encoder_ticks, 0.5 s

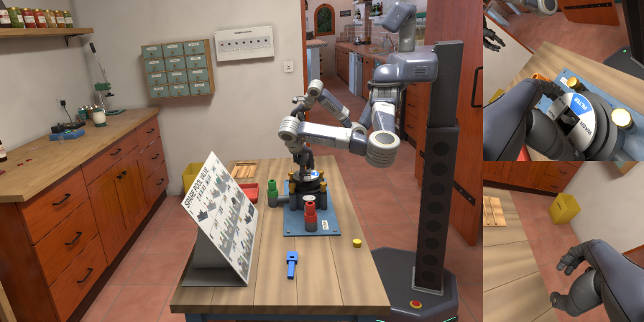R joints -30 42 1 95 -35 -112 39, 516 -70 169, 0 0 -100, 86 -51 0, 35, tips 15 22 124, 24 72 126, 6 72 125, -9 40 66, -22 39 60. L joints 90 71 -79 89 108 -101 -89, 341 390 126, 0 0 -100, 1 100 0, 93, tips 15 7 124, 24 -101 125, 6 -101 125, -10 -43 56, -22 -41 51. Torso joints 567. Base. Camera -44 1603 659, 45 -83 -34, -89 -44 -10
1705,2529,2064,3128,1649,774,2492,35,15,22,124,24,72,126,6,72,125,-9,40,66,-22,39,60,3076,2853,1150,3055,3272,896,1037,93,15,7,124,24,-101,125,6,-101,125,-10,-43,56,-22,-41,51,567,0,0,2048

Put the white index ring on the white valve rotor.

1704,2529,2064,3129,1648,774,2492,35,15,22,124,24,72,126,6,72,125,-10,40,66,-21,39,60,3079,2847,1147,3059,3266,898,1037,78,16,-14,127,23,-90,127,6,-94,126,-10,-43,55,-21,-41,51,567,0,0,2048
